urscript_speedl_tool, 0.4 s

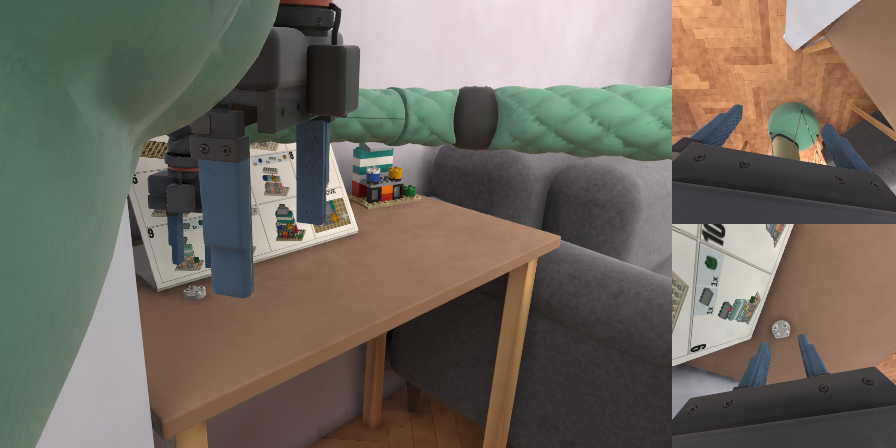R -198 309 711, -1 100 -6, 98 0 -18, 39. L -33 118 309, 0 100 0, 30 0 95, 110. Base. Camera 1113, 1 34 94, 100 -3 0

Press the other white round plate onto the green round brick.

speedl(in_tool([0.008, -0.009, 0.084, 0.01, -0.02, 0.03]), a=5) # right
rq_move(164) # right
speedl(in_tool([0.000, 0.000, 0.000, 0.00, 0.00, 0.00]), a=5) # left
rq_move(0) # left
set_base([0.000, 0.000, 0.000])
